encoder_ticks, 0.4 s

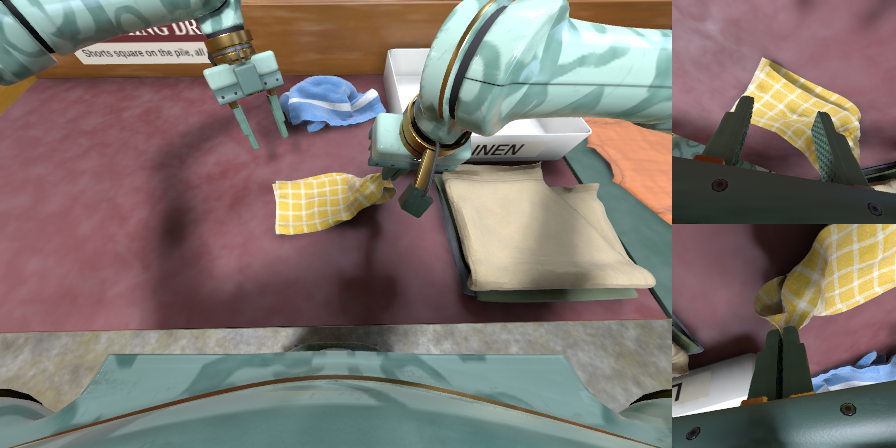R joints 106 35 -81 133 114 -115 136, 448 -91 116, 34 9 -93, 1 100 10, 2. L joints 114 28 -99 75 159 -112 -67, 550 130 103, -35 -22 -91, 51 -86 1, 50. Torso joints 192. Base. Head 0 62. Camera 199 0 404, 47 0 -88, 0 -100 0
3255,2444,1124,3558,3343,742,3595,2,3342,2367,919,2901,3858,769,1287,50,192,0,0,2048,2048,2754

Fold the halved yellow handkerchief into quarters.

3175,2481,1099,3590,3288,780,3571,2,3340,2370,937,2969,3779,777,1244,50,192,0,0,2048,2048,2754
